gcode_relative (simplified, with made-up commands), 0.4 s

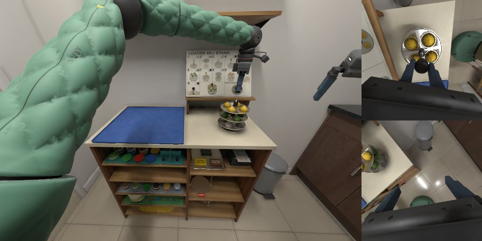R 571 -362 281, 33 -9 -94, -26 -97 0, 110. L 818 -127 238, 0 0 -100, -99 13 0, 32. Base. Camera 148 15 398, 85 21 -49, 23 -97 -1

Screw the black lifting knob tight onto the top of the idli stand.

T1 G91 G1 X-0.3 Y0.7 Z0.4
T2 G91 G1 X0.5 Y-4.1 Z-1.5 A-0.1 B0.0 C0.8 S22.3
